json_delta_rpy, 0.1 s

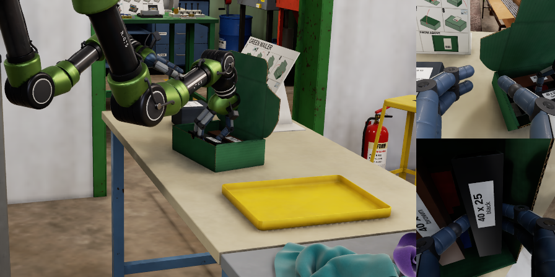R 594 -2 860, -19 29 -94, -96 14 24, 35, tips 0 -26 145, 12 25 147, -12 26 147. L 627 194 1011, 79 -39 -47, -44 -90 0, 32, tips 0 25 145, 12 -23 146, -12 -24 147. Base. Camera -621 -1474 1384, 61 74 -26, 78 -63 3

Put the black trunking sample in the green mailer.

{"right": {"position": {"x": 0.2, "y": 0.1, "z": -0.7}, "grip": 0.16}, "left": {"grip": 0.26}}
